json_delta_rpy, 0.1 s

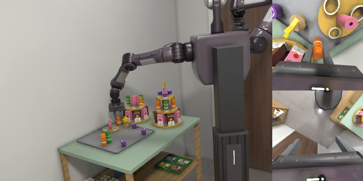R 375 -237 522, 0 0 -100, 0 100 0, 110. L 432 642 60, 21 0 -98, 4 100 0, 29. Base. Camera -1534 467 730, 97 1 -23, -1 -99 -10

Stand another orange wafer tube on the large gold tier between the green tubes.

{"left": {"position": {"x": 0.5, "y": 0.4, "z": -0.1}, "grip": 0.22}}
